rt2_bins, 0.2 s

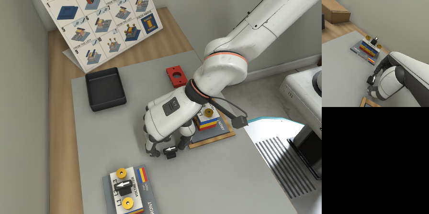R 625 7 845, 0 0 -100, 100 -1 0, 31, tips 22 30 177, 21 103 179, 9 62 102, -14 57 90, -31 57 81. Camera 712 295 1426, -15 -59 -79, -95 30 -5

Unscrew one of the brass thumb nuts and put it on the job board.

0 128 129 142 128 128 128 198 128 128 128 128 127 128 128 128 129 128 128 130 128 126 128
